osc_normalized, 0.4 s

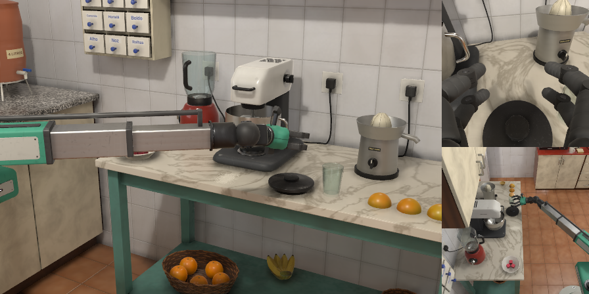R 789 739 167, 20 94 -27, 98 -20 0, 69, tips 19 -42 146, 18 43 147, -18 43 146, -18 -43 146. Camera 1345 -744 658, -46 83 -31, 88 48 0

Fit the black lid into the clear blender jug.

[0.003, 0.001, -0.251, 0.000, 0.000, 0.000, -0.10, 0.000, 0.000, 0.000, 0.000, 0.000, 0.000, 0.000, 0.000, 0.000, 0.000, 0.000, 0.000]
